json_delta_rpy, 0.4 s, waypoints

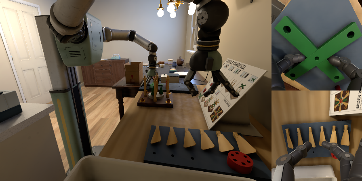R 596 -410 202, 3 15 -99, 98 -20 0, 21, tips 0 -20 145, 23 100 132, 0 19 147, -23 99 132. L 490 288 25, 0 0 -100, 87 50 0, 47, tips 0 34 130, 23 -102 130, 0 -31 131, -23 -98 133. Base. Camera 389 -868 371, -4 95 -32, 100 3 -5

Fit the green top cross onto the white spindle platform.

{"right": {"position": {"x": -0.3, "y": 0.1, "z": 0.5}, "thumb": {"thumb_x": 0.0, "thumb_y": -0.4, "thumb_z": -0.1}, "index": {"index_x": 0.0, "index_y": 3.4, "index_z": -3.4}, "middle": {"middle_x": 0.0, "middle_y": -0.1, "middle_z": 0.0}, "ring": {"ring_x": 0.0, "ring_y": 3.8, "ring_z": -3.6}}, "left": {"position": {"x": -1.2, "y": -0.5, "z": -1.3}, "rotation": {"roll": 0.0, "pitch": 0.1, "yaw": 0.0}, "grip": 0.35, "thumb": {"thumb_x": 0.0, "thumb_y": 1.9, "thumb_z": 2.6}, "index": {"index_x": 0.0, "index_y": -1.5, "index_z": -0.6}, "middle": {"middle_x": 0.0, "middle_y": 4.5, "middle_z": -0.6}, "ring": {"ring_x": 0.0, "ring_y": -4.7, "ring_z": -4.5}}}
